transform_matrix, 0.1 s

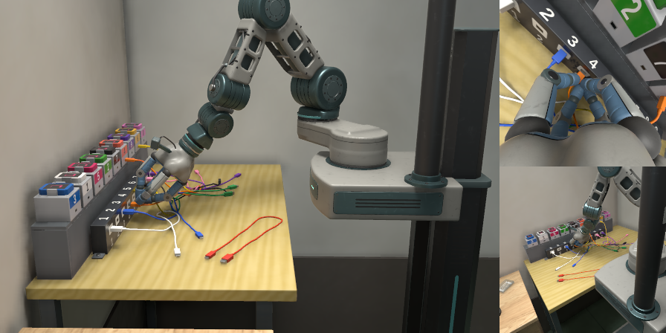R 587 45 59, 69 11 -72, 9 -99 -6, 11, tips 0 -20 158, 7 0 157, 0 10 158, -8 0 157. Base. Camera 267 1257 479, 5 -96 -27, -100 -5 0
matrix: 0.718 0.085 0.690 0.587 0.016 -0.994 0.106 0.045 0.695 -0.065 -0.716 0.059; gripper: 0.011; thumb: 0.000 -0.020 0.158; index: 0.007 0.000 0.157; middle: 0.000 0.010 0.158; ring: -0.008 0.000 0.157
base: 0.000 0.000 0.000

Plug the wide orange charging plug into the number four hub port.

matrix: 0.715 0.081 0.695 0.592 0.012 -0.995 0.104 0.044 0.699 -0.066 -0.712 0.060; gripper: 0.000; thumb: 0.000 0.005 0.144; index: -0.025 0.000 0.132; middle: 0.000 -0.024 0.131; ring: 0.024 0.000 0.132
